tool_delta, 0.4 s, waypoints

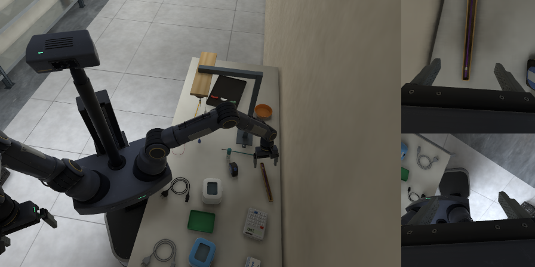R -459 754 239, 0 100 0, -91 0 -41, 110. L 374 1249 768, 11 97 -22, -99 9 -8, 99. Base. Camera 1334, 1 79 62, 100 -2 0

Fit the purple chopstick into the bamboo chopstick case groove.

R500500500 L511515456500500500511 B500500500
